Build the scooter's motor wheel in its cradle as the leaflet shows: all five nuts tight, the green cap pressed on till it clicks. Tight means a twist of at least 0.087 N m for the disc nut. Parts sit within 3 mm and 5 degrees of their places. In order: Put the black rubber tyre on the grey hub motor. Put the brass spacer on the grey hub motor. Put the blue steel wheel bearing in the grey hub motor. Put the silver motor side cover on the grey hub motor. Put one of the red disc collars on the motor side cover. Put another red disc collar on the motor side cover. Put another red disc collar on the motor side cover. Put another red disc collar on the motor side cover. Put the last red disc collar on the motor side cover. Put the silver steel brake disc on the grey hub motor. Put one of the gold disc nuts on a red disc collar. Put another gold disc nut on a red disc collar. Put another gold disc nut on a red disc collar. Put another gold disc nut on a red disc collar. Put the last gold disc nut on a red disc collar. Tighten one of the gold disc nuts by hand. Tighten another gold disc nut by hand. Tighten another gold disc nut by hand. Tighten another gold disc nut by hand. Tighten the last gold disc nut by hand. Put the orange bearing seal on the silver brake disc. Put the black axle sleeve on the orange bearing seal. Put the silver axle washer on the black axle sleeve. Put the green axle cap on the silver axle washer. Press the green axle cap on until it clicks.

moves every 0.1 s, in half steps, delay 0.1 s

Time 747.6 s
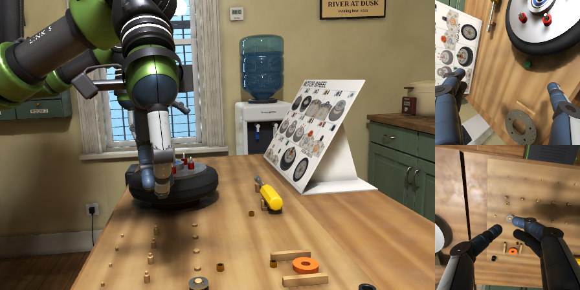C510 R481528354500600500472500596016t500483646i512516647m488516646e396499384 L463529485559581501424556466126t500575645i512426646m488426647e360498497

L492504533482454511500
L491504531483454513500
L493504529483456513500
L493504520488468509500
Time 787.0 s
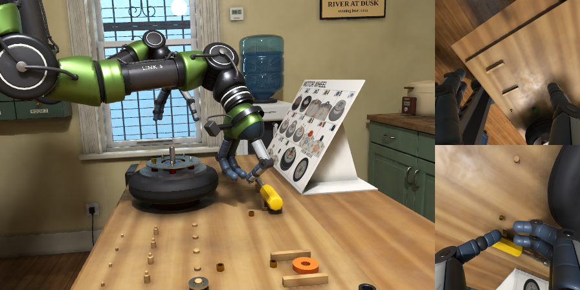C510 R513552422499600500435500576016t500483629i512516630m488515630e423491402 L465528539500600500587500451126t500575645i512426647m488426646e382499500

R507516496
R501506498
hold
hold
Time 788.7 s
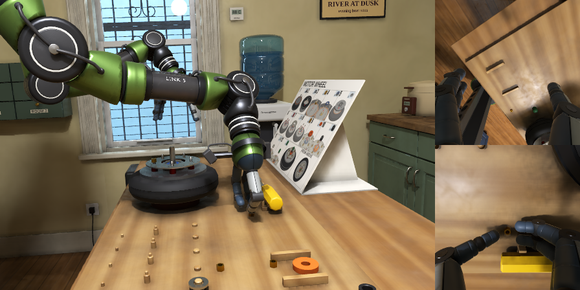C510 R513565421500600500483500598022t500480629i512519631m488519631e433485406 L465528539500600500587500451126t500575645i512426647m488426646e382499500

R498502499
hold
hold
Rt500505500i500495500m500495500
R500498498
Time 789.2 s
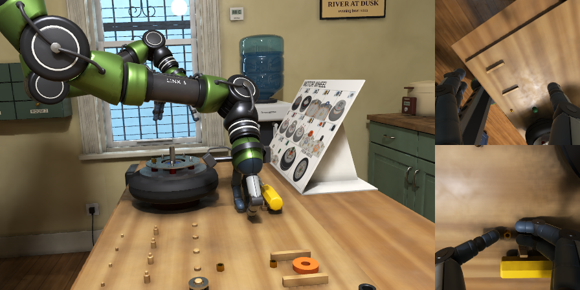C510 R512566421500600500483500599020t500481629i512518631m488518631e433485406 L465528539500600500587500451126t500575645i512426647m488426646e382499500

Rt500505500i500495500m500495500
Rt500505500i500495500m500495500
Rt500505500i500495500m500495500
Rt500505500i500495500m500495500
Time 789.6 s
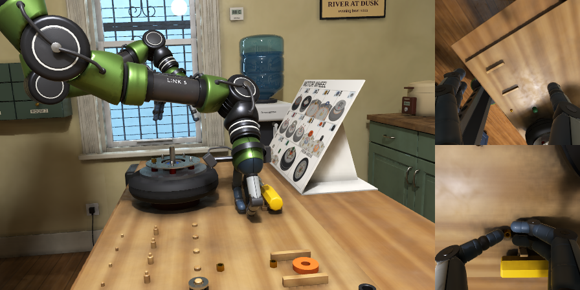C510 R513566421500600500483500599007t500488629i512512631m488512631e433485406 L465528539500600500587500451126t500575645i512426647m488426646e382499500

Rt500505500i500495500m500495500
Rt500505500i500495500m500495500
Rt500501500i500499500m500499500
Rt500501498i500500499m500498498
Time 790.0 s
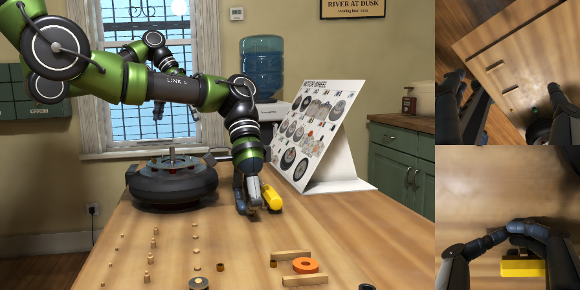C510 R513565421501600500483500599000t500492630i512507631m488509632e433485406 L465528539500600500587500451126t500575645i512426647m488426646e382499500

Rt500502498i500500499
Rt500503498i500498499m500496498
Rt500503499
hold
R498496499t500502499i500500501
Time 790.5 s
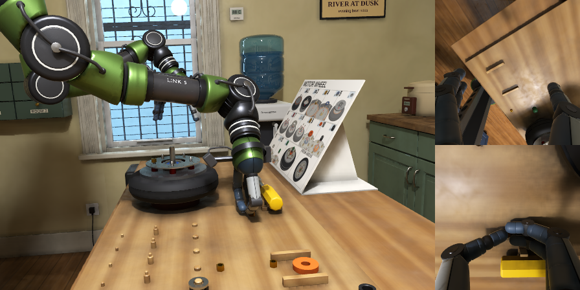C510 R513566421501600500483500599000t500492629i512505629m488509631e433485406 L465528539500600500587500451126t500575645i512426647m488426646e382499500

R498488499i500501500
R496474499500498500500t500502499
R484454504500488500500
R467436508500476500500
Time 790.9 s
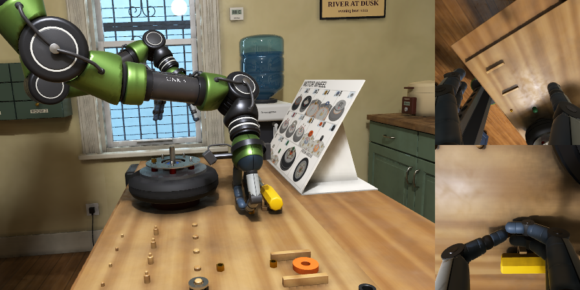C510 R512562421500600500481500598000t500491629i512506629m488509631e431486405 L465528539500600500587500451126t500575645i512426647m488426646e382499500

R446428516500464500500
R429424520500458500500
R418426525500454500500
R412430526500452500500
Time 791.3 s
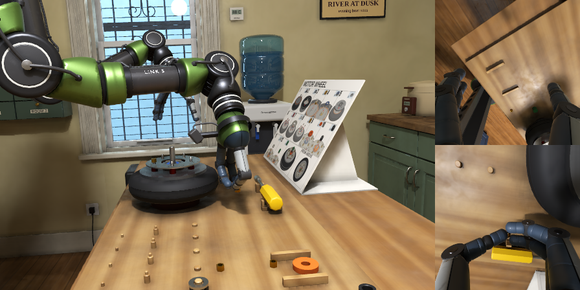C510 R503551424501600500461500592000t500491629i512506629m488509631e418493402 L465528539500600500587500451126t500575645i512426647m488426646e382499500

R408434529500450500500
R406438530500450500500t500503499i500499500
R405440530500450500500
R405446530500452502500
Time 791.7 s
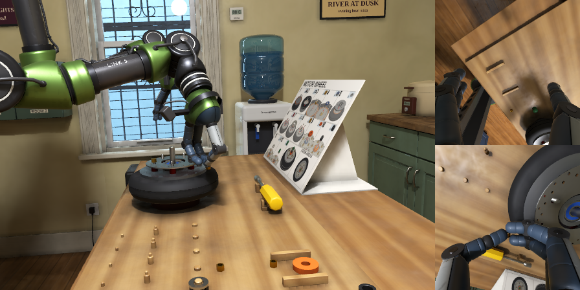C510 R488540429501600500437500578000t500492630i512506629m488509631e404497397 L465528539500600500587500451126t500575645i512426647m488426646e382499500

R410458529500456502500t500503498
R421472524500464502500
R442492517500474500500
R465506509500482500500
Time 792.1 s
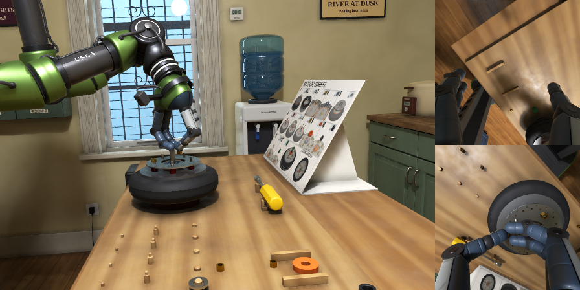C510 R475535434501600500422500562000t500492630i512505629m488509632e395499392 L465528539500600500587500451126t500575645i512426647m488426646e383499500

R483510504t500502499
hold
hold
Ri500501500
